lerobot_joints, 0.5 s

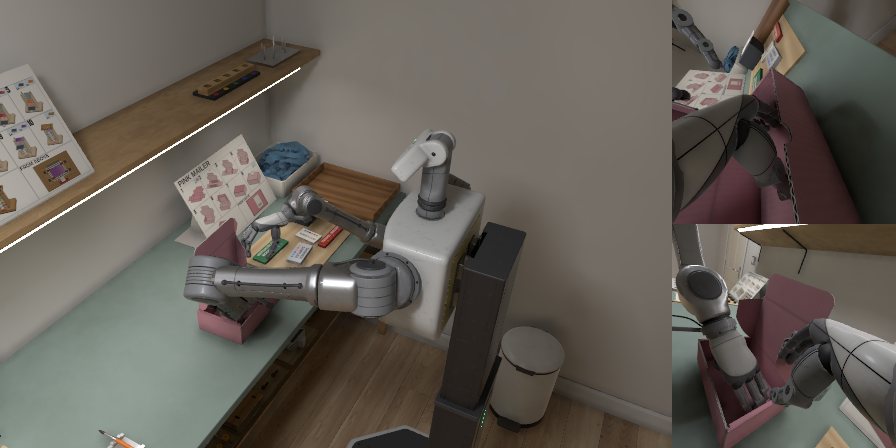R joints 21 24 -15 113 55 -67 -1, 620 -104 982, 6 44 -89, 72 60 34, 49, tips 13 18 134, 25 83 135, 6 82 135, -11 85 131. L joints 80 31 -123 87 -20 -12 93, 606 -17 834, 29 3 -96, -20 98 -3, 104, tips 9 11 132, 25 -117 132, 7 -114 135, -12 -114 131. Torso joints 812. Base. Camera -267 1144 2171, 36 -73 -58, -89 -46 2
{"right_j1.pos": 21.3, "right_j2.pos": 23.8, "right_j3.pos": -15.4, "right_j4.pos": 113.4, "right_j5.pos": 55.1, "right_j6.pos": -67.0, "right_j7.pos": -0.7, "right_grip.pos": 47, "right_thumb_x.pos": 13.2, "right_thumb_y.pos": 17.5, "right_thumb_z.pos": 134.0, "right_index_x.pos": 25.0, "right_index_y.pos": 83.2, "right_index_z.pos": 135.3, "right_middle_x.pos": 5.8, "right_middle_y.pos": 82.3, "right_middle_z.pos": 135.4, "right_ring_x.pos": -11.0, "right_ring_y.pos": 84.9, "right_ring_z.pos": 131.3, "left_j1.pos": 79.8, "left_j2.pos": 31.2, "left_j3.pos": -123.3, "left_j4.pos": 86.9, "left_j5.pos": -19.8, "left_j6.pos": -12.1, "left_j7.pos": 92.6, "left_grip.pos": 100, "left_thumb_x.pos": 8.6, "left_thumb_y.pos": 11.5, "left_thumb_z.pos": 132.2, "left_index_x.pos": 25.5, "left_index_y.pos": -116.8, "left_index_z.pos": 132.0, "left_middle_x.pos": 7.0, "left_middle_y.pos": -113.5, "left_middle_z.pos": 134.7, "left_ring_x.pos": -11.7, "left_ring_y.pos": -114.0, "left_ring_z.pos": 131.4, "t1.pos": 812.5, "forward.pos": 0.0, "left.pos": 0.0, "turn_left.pos": 0.0}

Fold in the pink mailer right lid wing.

{"right_j1.pos": 20.5, "right_j2.pos": 27.7, "right_j3.pos": -12.3, "right_j4.pos": 112.3, "right_j5.pos": 61.1, "right_j6.pos": -66.7, "right_j7.pos": -4.3, "right_grip.pos": 48, "right_thumb_x.pos": 13.2, "right_thumb_y.pos": 17.6, "right_thumb_z.pos": 134.4, "right_index_x.pos": 24.7, "right_index_y.pos": 84.4, "right_index_z.pos": 135.3, "right_middle_x.pos": 7.0, "right_middle_y.pos": 84.8, "right_middle_z.pos": 135.4, "right_ring_x.pos": -11.0, "right_ring_y.pos": 84.7, "right_ring_z.pos": 131.3, "left_j1.pos": 78.3, "left_j2.pos": 31.5, "left_j3.pos": -122.1, "left_j4.pos": 86.0, "left_j5.pos": -20.7, "left_j6.pos": -11.4, "left_j7.pos": 92.2, "left_grip.pos": 91, "left_thumb_x.pos": 8.7, "left_thumb_y.pos": 3.5, "left_thumb_z.pos": 134.4, "left_index_x.pos": 25.1, "left_index_y.pos": -113.6, "left_index_z.pos": 133.2, "left_middle_x.pos": 6.0, "left_middle_y.pos": -111.6, "left_middle_z.pos": 135.1, "left_ring_x.pos": -11.7, "left_ring_y.pos": -114.1, "left_ring_z.pos": 131.4, "t1.pos": 812.0, "forward.pos": 0.0, "left.pos": 0.0, "turn_left.pos": 0.0}
